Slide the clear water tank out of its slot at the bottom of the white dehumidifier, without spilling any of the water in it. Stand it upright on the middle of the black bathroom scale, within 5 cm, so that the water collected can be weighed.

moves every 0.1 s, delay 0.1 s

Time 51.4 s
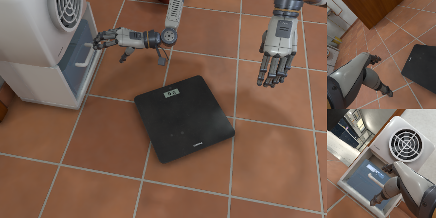C560 R450685416423563503437423498096t515488623i521606624m504606625r487607622l472604602e518633467 L567647368501600501520499598096t515512623i521394624m504394625r487393622l472396602e621632425

R486494495498515507500
R475499499498511505500
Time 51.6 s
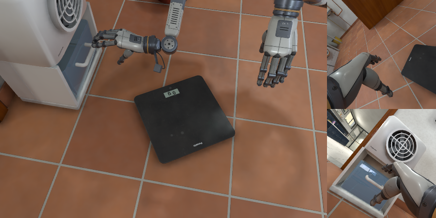C560 R448684415420559511441420507096t515488623i521606624m504606625r487607622l472604602e517634459 L567647368501600501520499598096t515512623i521394624m504394625r487393622l472396602e621632425

R472503502499507503500
R477505503
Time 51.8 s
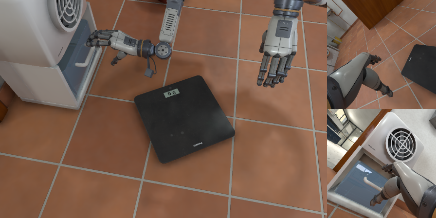C560 R443684415420558515443418511096t515488623i521606624m504606625r487607622l472604602e516634456 L567647368501600501520499598096t515512623i521394624m504394625r487393622l472396602e621632425

R487504502
hold
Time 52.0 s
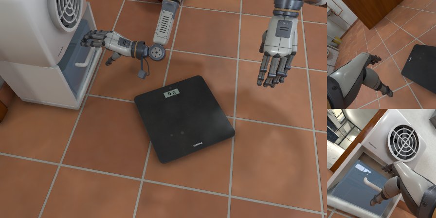C560 R438685416420557516444418511096t515488623i521606624m504606625r487607622l472604602e512634453 L567647368501600501520499598096t515512623i521394624m504394625r487393622l472396602e621632425

hold
R490504506
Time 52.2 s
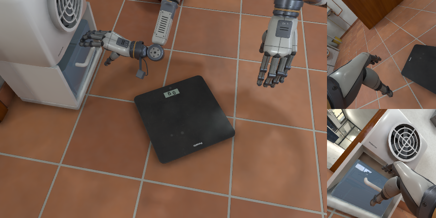C560 R438685416420557516444418511096t515488623i521606624m504606625r487607622l472604602e512634452 L567647368501600501520499598096t515512623i521394624m504394625r487393622l472396602e621632425

R479507510
R473508510500500498500
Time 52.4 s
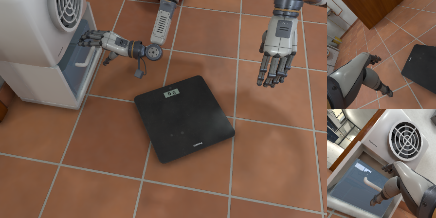C560 R433686418420557516444418511096t515488623i521606624m504606625r487607622l472604602e509633452 L567647368501600501520499598096t515512623i521394624m504394625r487393622l472396602e621632425

R473507506499500496500
R476505504499500496500
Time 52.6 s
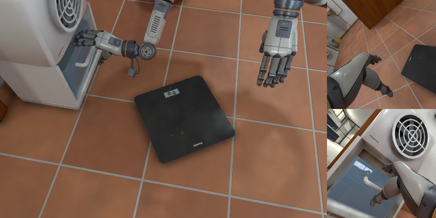C560 R428688420421560515441420512096t515488623i521606624m504606625r487607622l472604602e506633451 L567647368501600501520499598096t515512623i521394624m504394625r487393622l472396602e621632425

R481503503500500496500
R489501502
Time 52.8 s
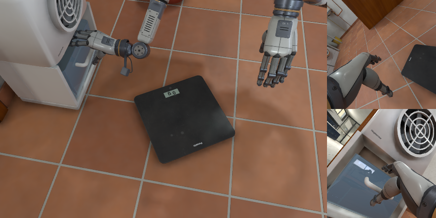C560 R424689421423562515439422512096t515488623i521606624m504606625r487607622l472604602e504632451 L567647368501600501520499598096t515512623i521394624m504394625r487393622l472396602e621632425

R493500501500500499500
hold
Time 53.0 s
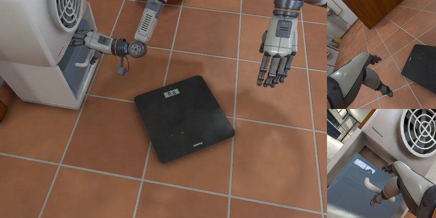C560 R422689421424563515438422512096t515488623i521606624m504606625r487607622l472604602e503632451 L567647368501600501520499598096t515512623i521394624m504394625r487393622l472396602e621632425

hold
hold
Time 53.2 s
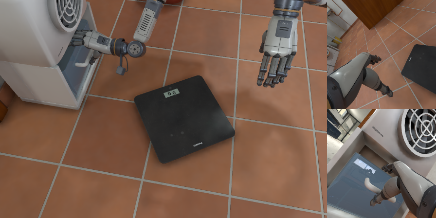C560 R422689421424563515438422512096t515488623i521606624m504606625r487607622l472604602e503632451 L567647368501600501520499598096t515512623i521394624m504394625r487393622l472396602e621632425

Ri500499500m500486500r500490501l500489505
Ri501488503m500481501r499481503l497487506
Ri501481504m499483501r498480502l497486506
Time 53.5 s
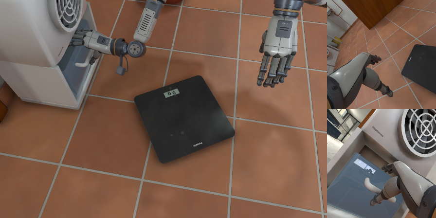C560 R422689421424563515438422512096t515488623i521605624m504603625r488604622l472602604e503632451 L567647368501600501520499598096t515512623i521394624m504394625r487393622l472396602e621632425

Ri501480503m499486501r499481500l499488503
Ri500480501m500487501r501481499
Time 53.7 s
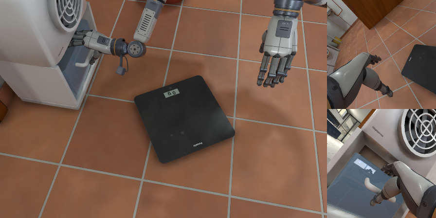C560 R422689421424563515438422512089t515488623i522594627m504589626r486589624l469592608e503632451 L567647368501600501520499598096t515512623i521394624m504394625r487393622l472396602e621632425

Ri499483500m500487500r501482498l501495501
Ri499487499m501486500r501487498l502494500
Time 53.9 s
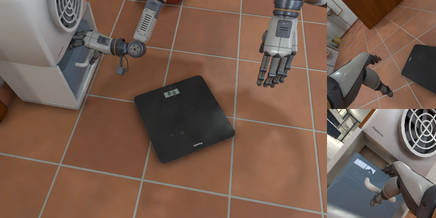C560 R422689421424563515438422512076t515488623i522579628m503579627r487575623l470584610e503632451 L567647368501600501520499598096t515512623i521394624m504394625r487393622l472396602e621632425

R500500500i499487498m501486499
Ri499487497m500490498
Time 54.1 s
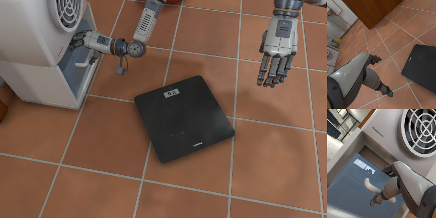C560 R422689421424563515438422512069t515488623i521574628m504570627r487566622l471580610e503632451 L567647368501600501520499598096t515512623i521394624m504394625r487393622l472396602e621632425

Ri499486497l501496499
Ri499485496
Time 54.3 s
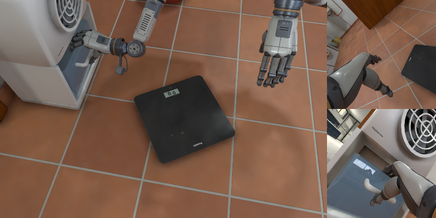C560 R421688421424563515438422512063t515488623i521568627m504563625r487565621l472578610e502632451 L567647368500600501520499598096t515512623i521394624m504394625r487393622l472396602e621632425

Ri500486495
Ri500497499m500496500r500495500l500495500
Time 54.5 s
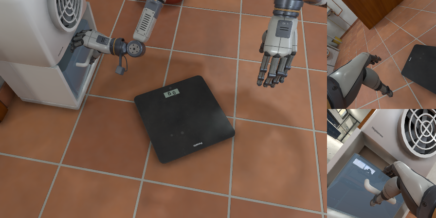C560 R421688421424563515439422512062t515487623i521564626m504563625r487565621l472575609e502632451 L567647368500600501520499598096t515512623i521394624m504394625r487393622l472396602e621632425

R501503501i500501500l500495500
Ri500503501m500496500r500495500l500495500
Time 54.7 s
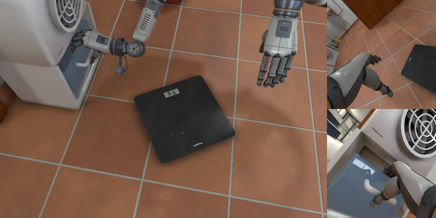C560 R421688421424563515438422512061t515486622i521563624m504562625r487564621l472574609e502632451 L567647368500600501520499598096t515512623i521394624m504394625r487393622l472396602e621632425

R500503501m500495500r500495500l500501500
Rr501500500l500501500
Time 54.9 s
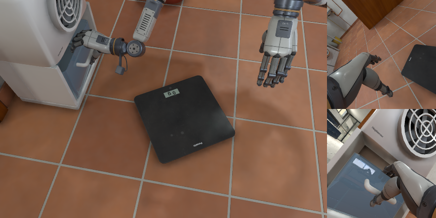C560 R421688421424563515438422512060t515486623i521566625m504558625r487561622l472572609e502632451 L567647368501600501520499598096t515512623i521394624m504394625r487393622l472396602e621632425

R500502501m500495500r500501500
Rm500495500
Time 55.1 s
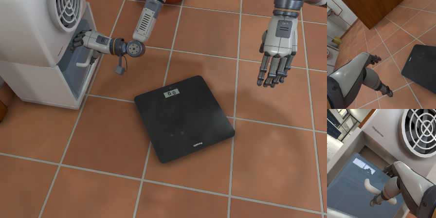C560 R421689421424563515438422512059t515487623i521566626m504556625r488561622l472574609e502632451 L567647368501600501520499598096t515512623i521394624m504394625r487393622l472396602e621632425

Rt500515504i500495499m501498499r500498499l500499500
Rt501534505i500486496m501495497r500495498l500498500
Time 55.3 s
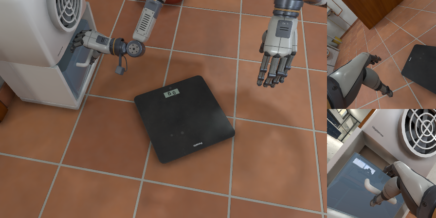C560 R421689421424563515438422512058t515487623i521566626m503554626r487561622l472574609e502632451 L567647368501600501520499598096t515512623i521394624m504394625r487393622l472396602e621632425

Rt502551501i499478491m501490493r501494498l500497500
Rt501553499i499476490m501488493r501493498l500496500
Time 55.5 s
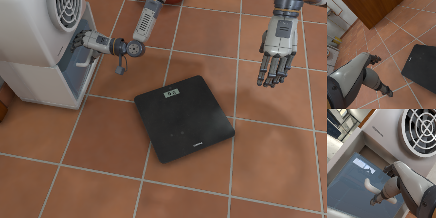C560 R421689421424563515438423512052t516492624i521565625m504555625r487561621l472574609e502632451 L567647368501600501520499598096t515512623i521394624m504394625r487393622l472396602e621632425

R500500500l501495500
Ri499480493m501490496r501493498
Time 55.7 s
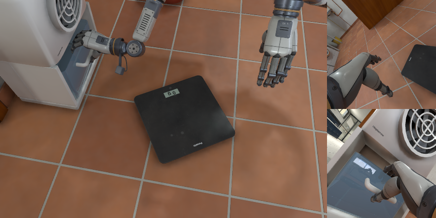C560 R421689421425564515437423512045t517497625i521562623m505553623r488560621l472573609e502632451 L567647368501600501520499598096t515512623i521394624m504394625r487393622l472396602e621632425

R503499499l501495500
R507499499
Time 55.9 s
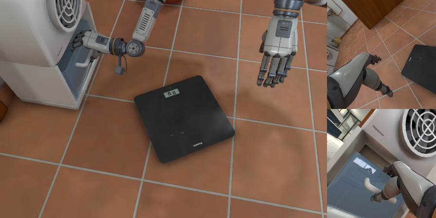C560 R421689421425564515437423512045t517497625i522562623m505553623r488560621l473573609e502632451 L567647368501600501520499598096t515512623i521394624m504394625r487393622l472396602e621632425

R514497498
R521496496
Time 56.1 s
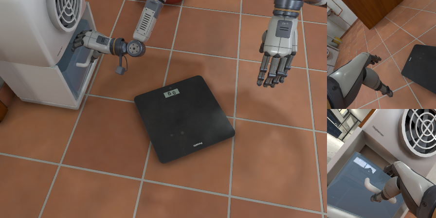C560 R422689421425564515437423511045t517497625i521562623m505553624r488560621l473573609e504632452 L567647368501600501520499598096t515512623i521394624m504394625r487393622l472396602e621632425

R529493494
R537490492t498546498i499481494m499491496r500494498e520503512
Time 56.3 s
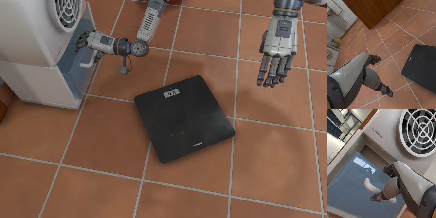C560 R426689420425564515437423511046t517497625i521562623m505553624r488560621l473573609e506633453 L567647368501600501520499598096t515512623i521394624m504394625r487393622l472396602e621632425

R542486492499500502500
R546483491
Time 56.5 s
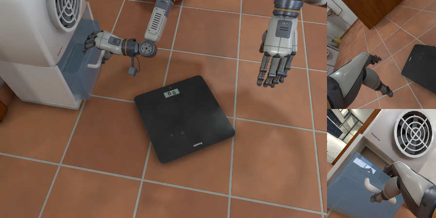C560 R434688419425564515437424511046t517496625i521562623m505552623r488559621l473572609e510634455 L567647368501600501520499598096t515512623i521394624m504394625r487393622l472396602e621632425

R548482491
R548480490500499503500t496547498i499480493l501496499e519499508
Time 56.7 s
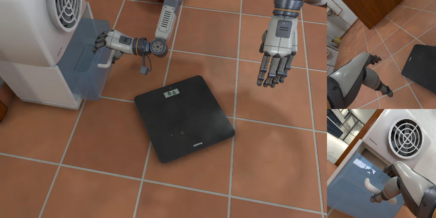C560 R444686417425565514436424512046t517496625i521562624m504552623r488558621l472571609e517634459 L567647368501600501520499598096t515512623i521394624m504394625r487393622l472396602e621632425

R549481490500497503500e509499510
R549484490500494503500e507499509
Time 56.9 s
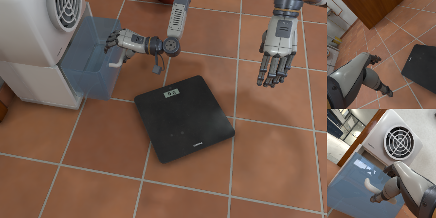C560 R455683415425565514436424512046t517495625i521562624m504552623r488558620l472571609e521634461 L567647368501600501520499598096t515512623i521394624m504394625r487393622l472396602e621632425

R549488490501490503500e505500509
R549489490501487504500t495546498m501493497l502496500e502499509
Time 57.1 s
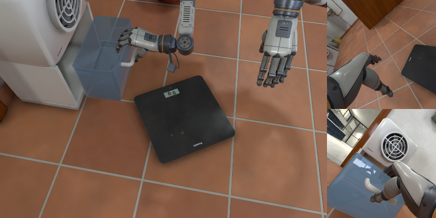C560 R468679412425565509435424509046t517496625i520562624m503552623r488558620l472570609e524633465 L567647368501600501520499598096t515512623i521394624m504394625r487393622l472396602e621632425

R546492490501485503500e501499509
R545492490500483503500e504499510
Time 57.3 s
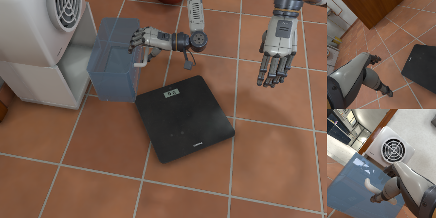C560 R476678410424565504435424504046t516495625i520562624m504552623r488558620l472570609e524633466 L567647368501600501520499598096t515512623i521394624m504394625r487393622l472396602e621632425

R541494490499482503500
R537495490499481503500
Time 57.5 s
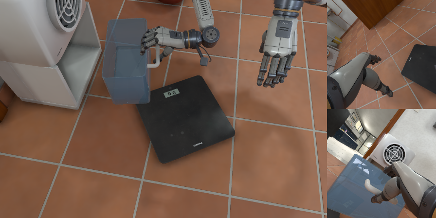C560 R488677407424565492435424493046t515495624i520561624m504552623r488558620l472570609e525633470 L567647369501600501520499598096t515512623i521394624m504394625r487393622l472396602e621632425

R533497491500481503500
R529497493500482503500t495546499i500482494r501497499
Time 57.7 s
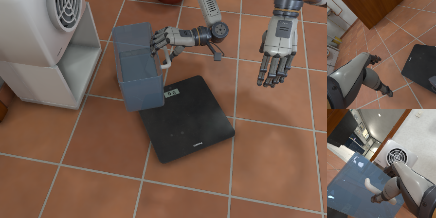C560 R496677404426565481437424485046t516495624i520561624m504552623r488558620l472570609e526632472 L567647368501600501520499598096t515512623i521394624m504394625r487393622l472396602e621632425

R526498493500482503500
R524498491499482503500
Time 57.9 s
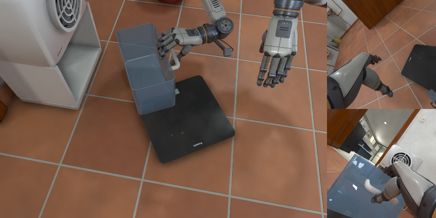C560 R502678402430565472439424476047t511494624i520562624m504552623r488558620l473570609e525631475 L567647368501600501520499598096t515512623i521394624m504394625r487393622l472396602e621632425

R523498491498481503500t501546500m501495498r500498500l500497500
R521498492498482503500
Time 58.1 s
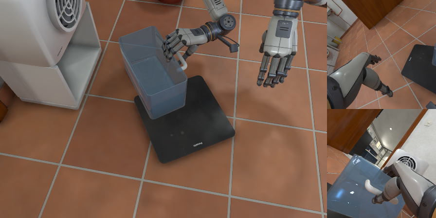C560 R508678400434565462443424468047t512494624i520562624m504552623r488558620l473570609e523631476 L567647368501600501520499598096t515512623i521394624m504394625r487393622l472396602e621632425

R521497491498482502500e486500501
R521498491499481502500t501546500i500482494r500496499l500496500
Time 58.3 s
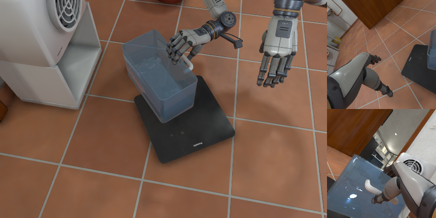C560 R512678397440565453448424462048t513494624i520562624m504552624r488558621l473570609e520631477 L567647368501600501520499598096t515512623i521394624m504394625r487393622l472396602e621632425

R520498490498481503500
R518498491498483504500
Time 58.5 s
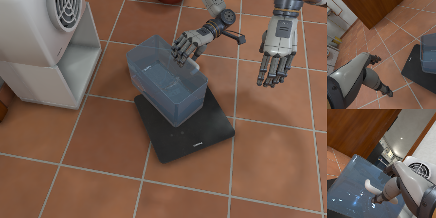C560 R517678395447565445454424454048t514494624i520562624m504552624r488558621l473570609e517631477 L567647368501600501520499598096t515512623i521394624m504394625r487393622l472396602e621632425

R516498491498484503500
R514498492498486502500
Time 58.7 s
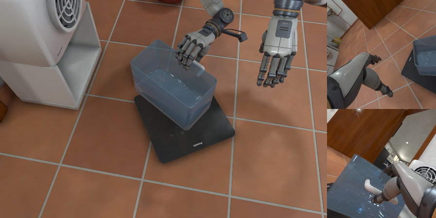C560 R521679393454564439461423449048t514494624i520562624m505552624r488558621l473570609e514631477 L567647368501600501520499598096t515512623i521394624m504394625r487393622l472396602e621632425

R511498493498488502500
R509497494498490502500
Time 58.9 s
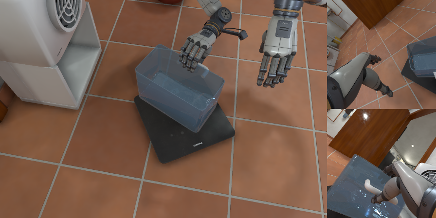C560 R524679391460564435466423445048t514494624i520562624m505552624r488558621l473570609e512631477 L567647368501600501520499598096t515512623i521394624m504394625r487393622l472396602e621632425

R507496496498493502500t501545500i500482494m500495498
R504496498498496502500
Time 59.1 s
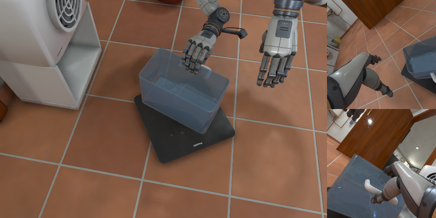C560 R526679389464564432469424443048t514494624i520562624m505552624r488558621l473570609e511630477 L567647368501600501520499598096t515512623i521394624m504394625r487393622l472396602e621632425

R502497499497498502500
hold
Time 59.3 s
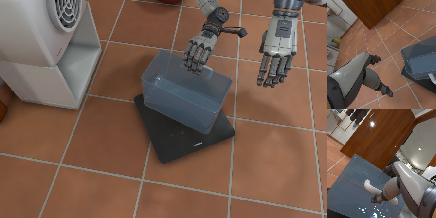C560 R527679389466565431472424442048t515494624i521562624m504552624r488558621l473570609e510630477 L567647368501600501520499598096t515512623i521394624m504394625r487393622l472396602e621632425

hold
hold
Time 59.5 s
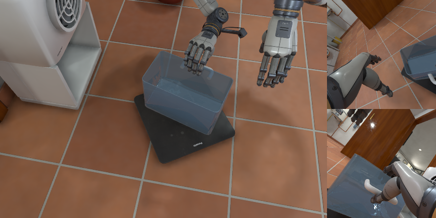C560 R527679389467564431472423443048t516494624i521562624m504552624r488557621l473570609e510630476 L567647368501600501520499598096t515512623i521394624m504394625r487393622l472396602e621632425

R500496500497500502500
hold
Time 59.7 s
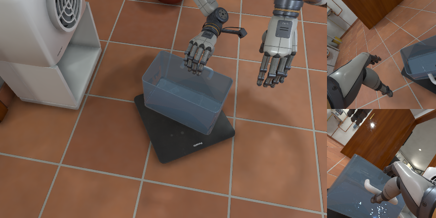C560 R527679389466564431472423443048t516494624i521562624m504552624r488557621l473570609e510631476 L567647368501600501520499598096t515512623i521394624m504394625r487393622l472396602e621632425

hold
Ri499483494m500496499r500497500l499496499
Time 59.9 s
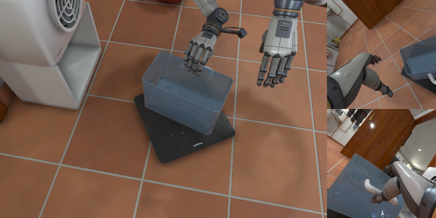C560 R527679388466563430472423443048t516494624i521562624m504552624r488557621l473570609e510631476 L567647368501600501520499598096t515512623i521394624m504394625r487393622l472396602e621632425

hold
hold
